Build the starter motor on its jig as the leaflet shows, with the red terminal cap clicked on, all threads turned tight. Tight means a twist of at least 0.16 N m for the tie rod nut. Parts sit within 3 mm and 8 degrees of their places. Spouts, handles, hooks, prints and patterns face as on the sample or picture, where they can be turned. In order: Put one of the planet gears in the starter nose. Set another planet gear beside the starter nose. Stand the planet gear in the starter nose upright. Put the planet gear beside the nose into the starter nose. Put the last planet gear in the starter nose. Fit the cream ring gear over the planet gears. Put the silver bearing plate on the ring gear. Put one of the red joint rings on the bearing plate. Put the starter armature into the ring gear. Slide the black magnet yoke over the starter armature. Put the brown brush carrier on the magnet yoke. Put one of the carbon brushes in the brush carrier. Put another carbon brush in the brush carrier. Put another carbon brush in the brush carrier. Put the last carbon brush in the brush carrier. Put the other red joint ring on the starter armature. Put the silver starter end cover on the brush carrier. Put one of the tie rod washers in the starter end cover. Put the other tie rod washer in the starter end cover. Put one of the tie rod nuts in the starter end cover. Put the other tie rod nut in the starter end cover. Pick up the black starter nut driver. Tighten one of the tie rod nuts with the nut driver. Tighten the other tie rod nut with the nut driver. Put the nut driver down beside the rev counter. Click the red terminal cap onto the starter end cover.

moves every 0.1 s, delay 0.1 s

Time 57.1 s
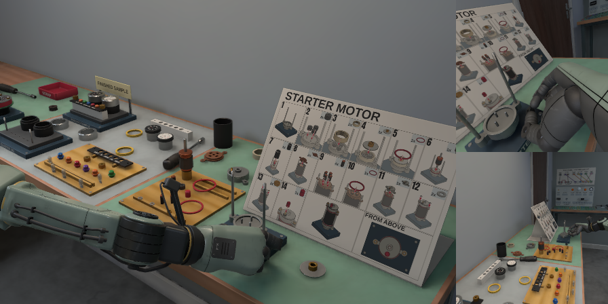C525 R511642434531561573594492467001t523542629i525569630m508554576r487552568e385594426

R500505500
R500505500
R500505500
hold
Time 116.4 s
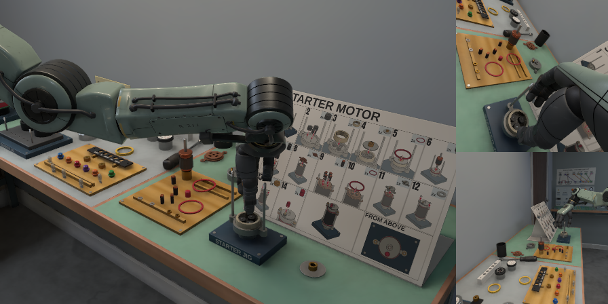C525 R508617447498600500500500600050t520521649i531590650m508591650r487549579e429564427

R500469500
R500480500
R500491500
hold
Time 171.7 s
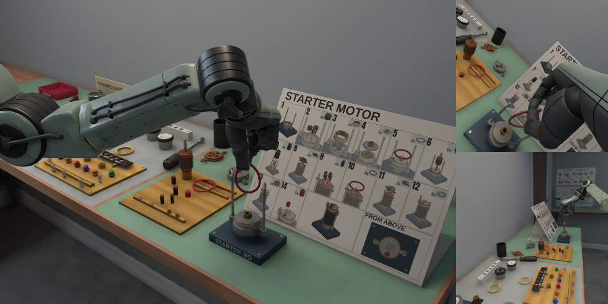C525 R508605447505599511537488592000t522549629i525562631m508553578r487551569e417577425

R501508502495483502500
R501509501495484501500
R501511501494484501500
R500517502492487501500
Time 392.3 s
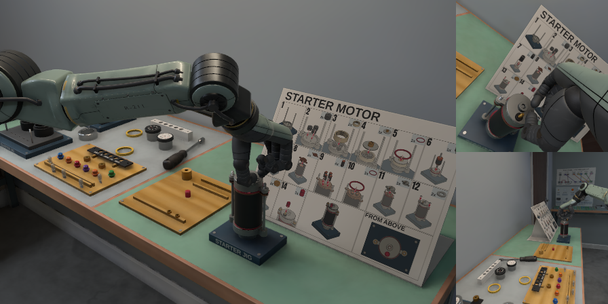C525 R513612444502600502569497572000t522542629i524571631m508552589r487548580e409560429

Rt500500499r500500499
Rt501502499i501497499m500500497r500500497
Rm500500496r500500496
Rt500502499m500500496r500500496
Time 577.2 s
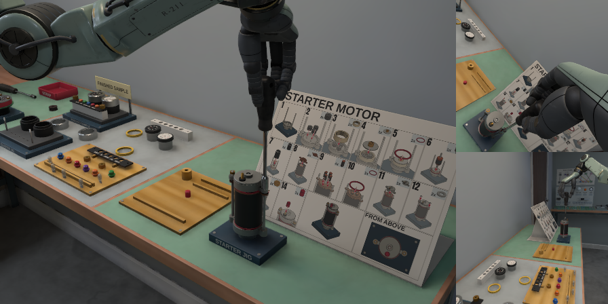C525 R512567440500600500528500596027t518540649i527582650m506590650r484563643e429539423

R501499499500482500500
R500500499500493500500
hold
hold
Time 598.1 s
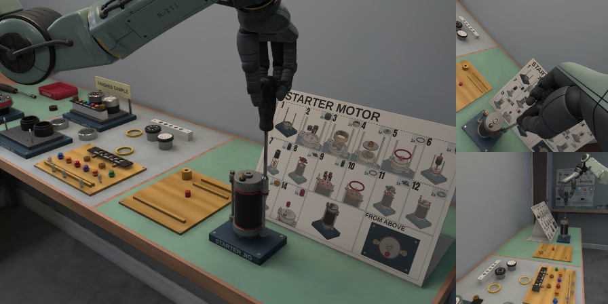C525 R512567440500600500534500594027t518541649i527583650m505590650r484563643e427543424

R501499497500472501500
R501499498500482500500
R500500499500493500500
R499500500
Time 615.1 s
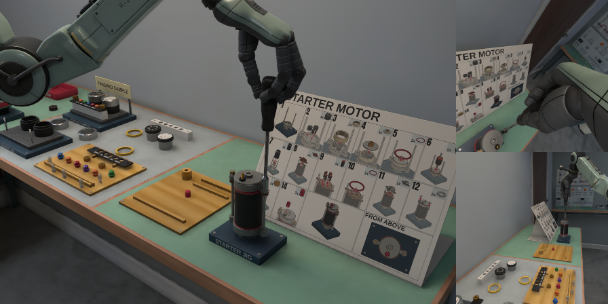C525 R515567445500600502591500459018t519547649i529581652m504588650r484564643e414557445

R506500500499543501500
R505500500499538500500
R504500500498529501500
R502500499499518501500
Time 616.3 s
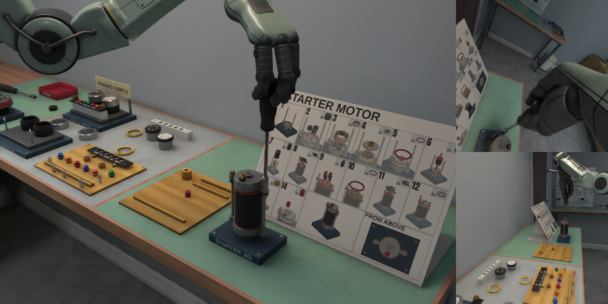C525 R517567445500600501550500414026t519542649i527583652m504591650r484564643e422547453

Rt499497500i500502500m500499500
Rt499500500i500500499m501498500
Ri501498499
Rt500502499
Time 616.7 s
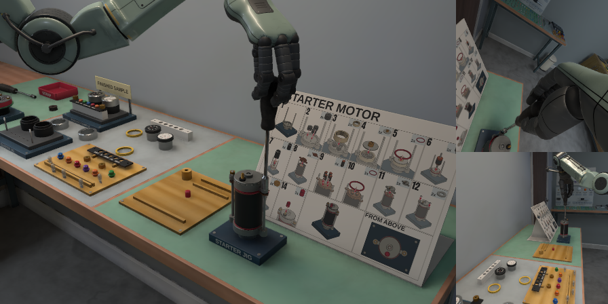C525 R517567445500600501550500414029t518539649i527583650m505590650r484564643e422547453

Ri500499500
Rt500501500
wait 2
R499500501500490500500
R497500501500478500500
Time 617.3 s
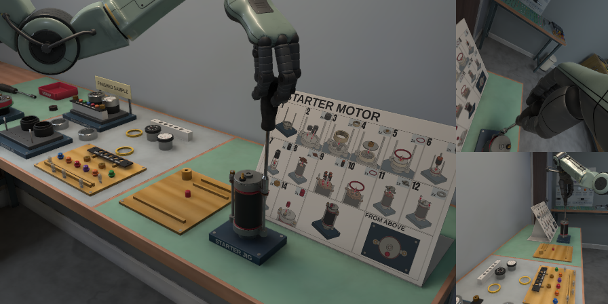C525 R517567445500600501556500417027t518540649i527583650m505590650r484564643e421548452

R495500500500468500500
R494500500500461500500
R494500499500458500500
R495500498501458500500
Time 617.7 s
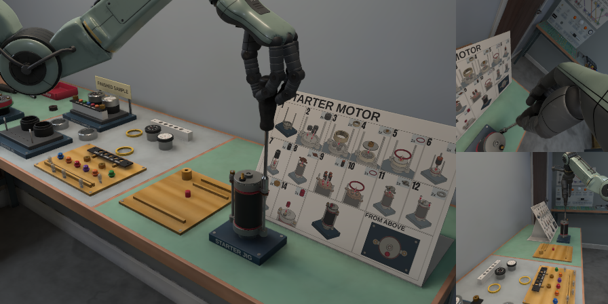C525 R515567445499600500591500459027t518540649i527583650m505590650r484564643e414556445

R496500497501458500500
R496500496501458499500
R496500496501459500500
R496499495501459500500
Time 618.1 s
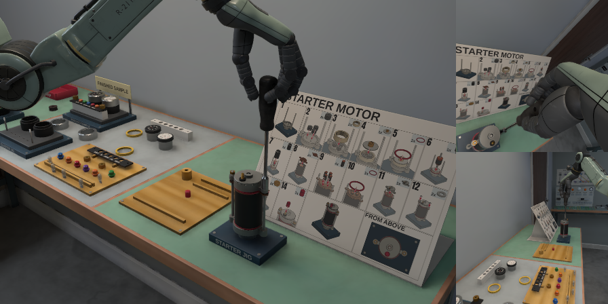C525 R513567444500600499599500513027t518540649i527583650m505590650r484564643e413558438

R497500495501458500500
R498500495501457501500
R499500494501458501500
R500500494501459501500
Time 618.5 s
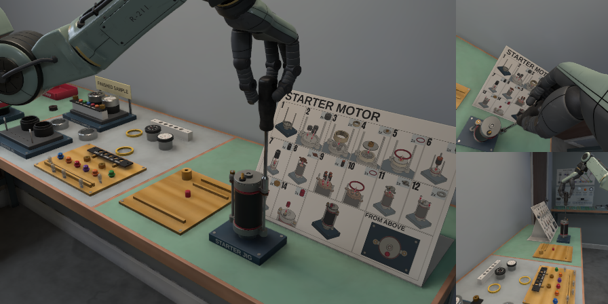C525 R512567442500600499566501575027t518540649i527583650m505590650r484564643e421550427

R500500495501462501500
R501499495501464500500
R501499496501468500500
R501499497500473501500
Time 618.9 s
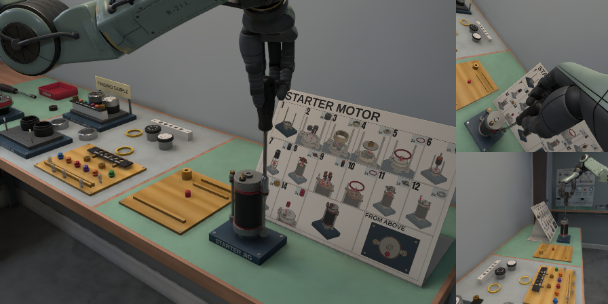C525 R512567440500600500522500598027t518540649i527583650m505590650r484564643e429539423

R501499498500482500500
R501499499500492500500
hold
hold
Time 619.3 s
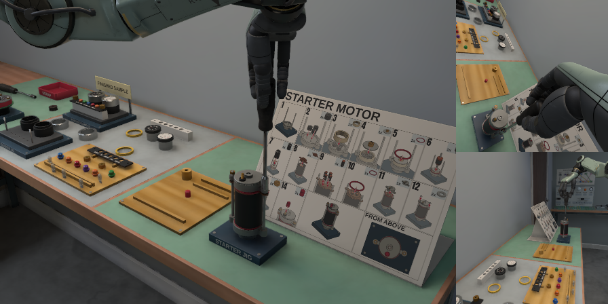C525 R513567439499600500499500600027t518540649i527583650m505590650r484564643e436529422

Rt500505500i500498500m500498500
Rt500507499i500497500m500495499
Ri500496500
Rt501507498i500496500m500494499
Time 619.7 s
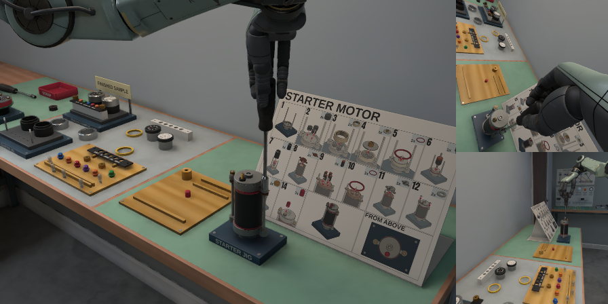C525 R513567439499600500500500600022t518544649i527581650m505589650r484564643e436529422

Rt501511497i500496500
Rt501513496i501496499
Ri501495499m500494499
Rt500513496
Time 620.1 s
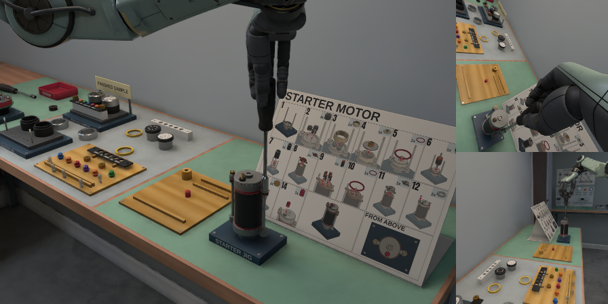C525 R513567439499600500500500600019t519545649i528579651m505589651r484564643e436529422

Rt500513496m500493498
hold
hold
R499500501500511500500
R498500503500522500500
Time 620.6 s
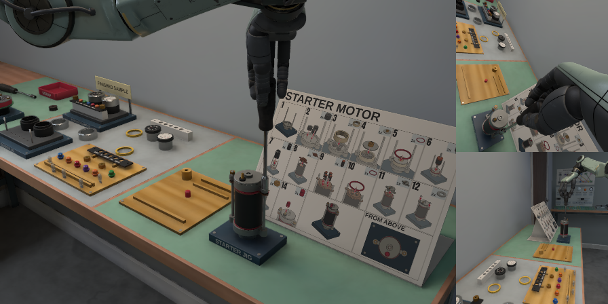C525 R513567439500600500506500600019t519546649i528578651m504589650r484564643e434531422

R497500504500529500500
R498500504500534500500
R499500505500537500500
R500500506500539500500
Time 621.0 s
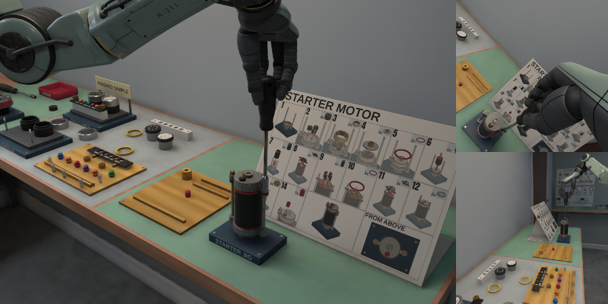C525 R512567441499600500547500588019t519546649i528578651m504589650r484564643e427543424

R500500506499541500500
R501500505499542500500
R502500505500542500500
R503500505500542500500
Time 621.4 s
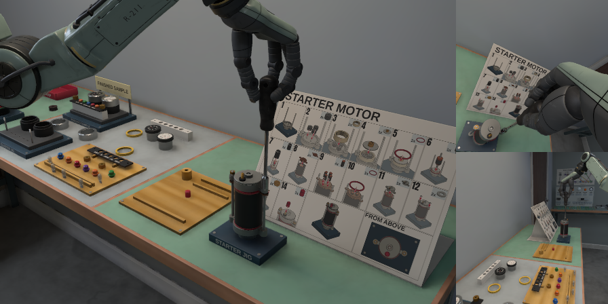C525 R513567443500600500590500543019t519546649i528578651m504589650r484564643e416555430

R504500504499541500500
R505500504499541500500
R505500503499542500500
R505500503499542501500
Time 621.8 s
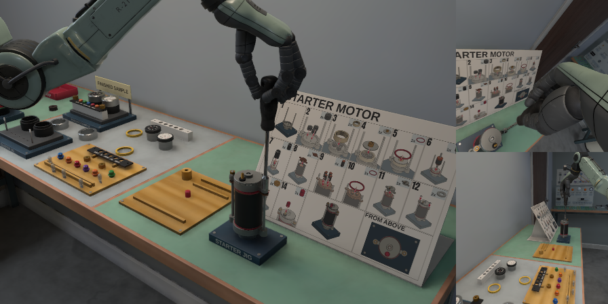C525 R514567444500600501596500474019t518546649i528578651m504589650r484564643e413558442

R506500502499542501500
R506500500499542501500
R505500500499537501500
R504500500499530501500t502502500
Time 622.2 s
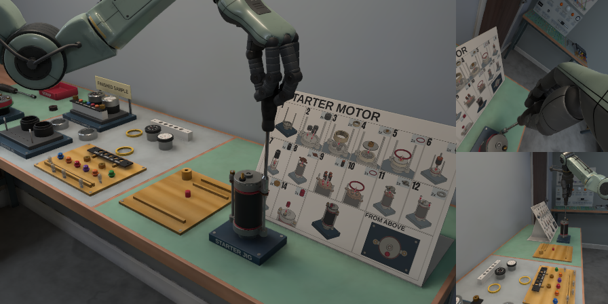C525 R517567445500600501569501427019t514546648i528577650m505590651r484564643e417553449

R502500499499519501500t505503499i500497499m500492498
Rt504504499m500494499
Rt504505499i500499500
R499499500500500500500t504507498
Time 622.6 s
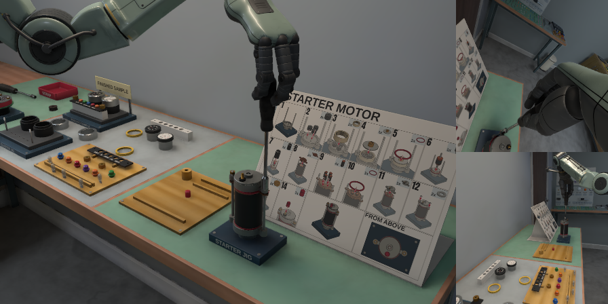C525 R517567445500600501550500414016t518546649i528573649m506588650r484564643e422547453

Rt503508498
Rt500499499i499504500m499501499
R500500500t500495500i499503500m499503499
Rt500496499i499503500m499503499
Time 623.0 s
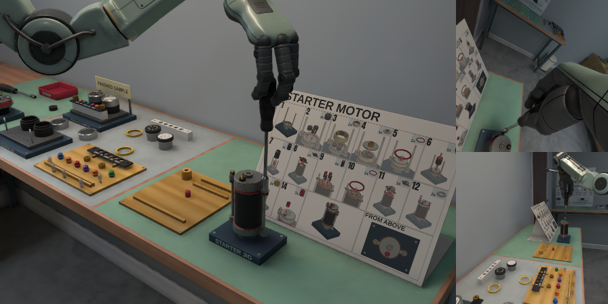C525 R517567445500600501550500414018t520546648i528575650m505590650r484564643e422548453

Rt500494500i500504500m499502499
Rt499495500m500499500
Rt499497501i500504500
Rt499500501
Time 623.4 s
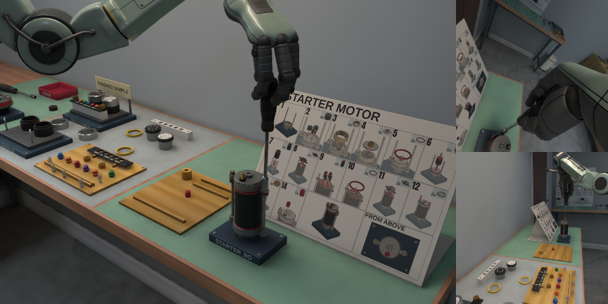C525 R517567445500600501550500414027t519539648i527580650m505591649r484564643e422547453

Ri500502500
hold
hold
R499500501500490500500
R498500501500478500500
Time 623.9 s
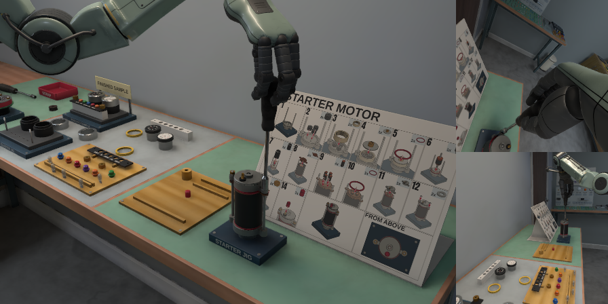C525 R517567445500600501552500415027t519540649i527582650m505590649r484564643e421548452

R495500500500468500500
R494500499500461500500
R494500498500458500500
R495500498501458500500
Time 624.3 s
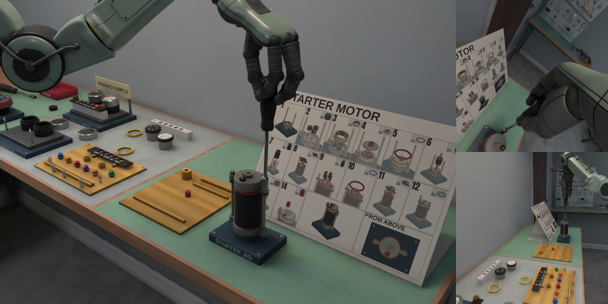C525 R515567445499600500587500451027t519540649i527582650m505590649r484564643e414556445

R495500498501458500500
R496500497501458499500
R496500496501459500500
R496500495501459500500
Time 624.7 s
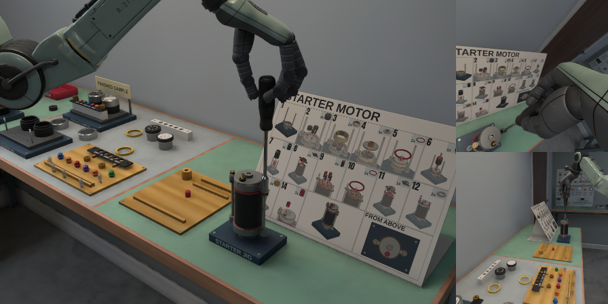C525 R514567444500600499600500506027t519540649i527582650m505590649r484564643e413558438

R497500495501458500500
R498500494501457501500
R499499494501457501500
R500499494501459501500
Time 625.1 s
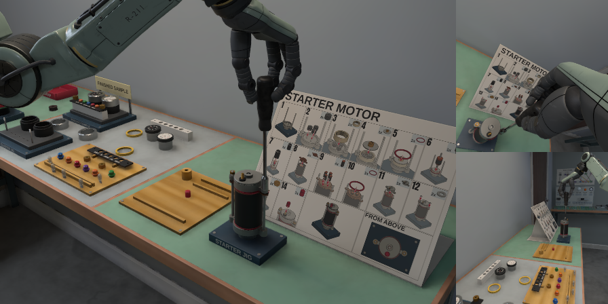C525 R512567442500600499577501564027t519540649i527582650m505590649r484564643e418553429

R501500495501462501500
R501499495501465500500
R501499496501468500500
R501499497500472500500
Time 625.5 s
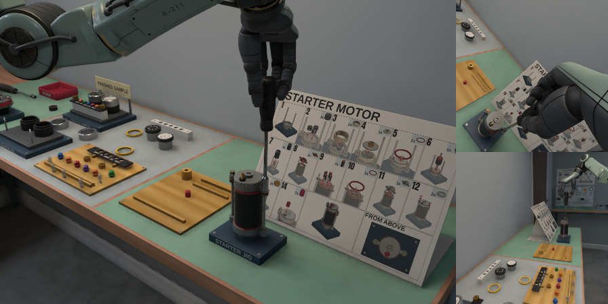C525 R512567440500600500522500598027t519540649i527582650m505590649r484564643e432535423

R501499499500482500500
R500499500500493500500
R499500500
hold
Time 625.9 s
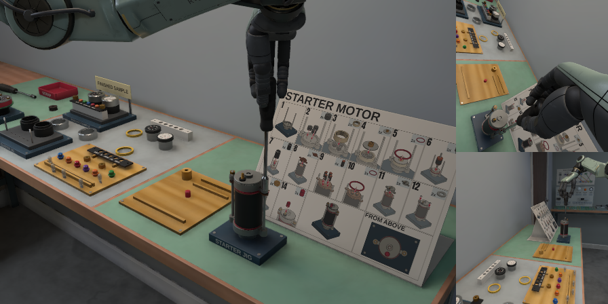C525 R513567439500600500500500600027t519540649i527582650m505590649r484564643e436530422

hold
Rt500507499i500497500m500496500
hold
Ri500497500m500496500
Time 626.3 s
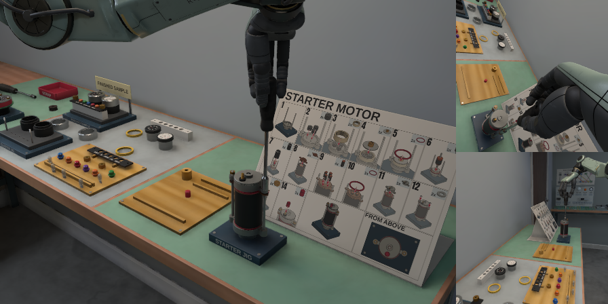C525 R513567439500600500500500600022t519543649i527581650m505589650r484564643e435530422

Rt501506499i500497500m501496500
Rt501509498i500497500
Rt500509498i500497500m501496500
Rt500511497i500497500m501495500
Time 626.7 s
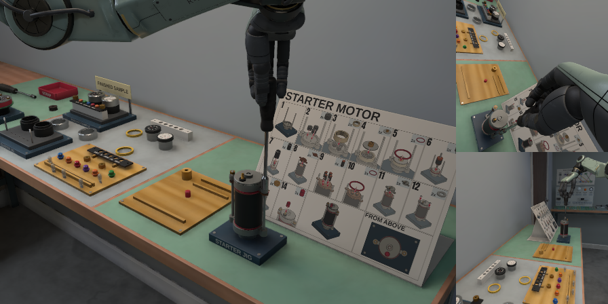C525 R513567439500600500500500600018t520546649i527578650m505588650r484564643e435530422

Ri500497500
Rt499510497i500497500m500493498
hold
hold
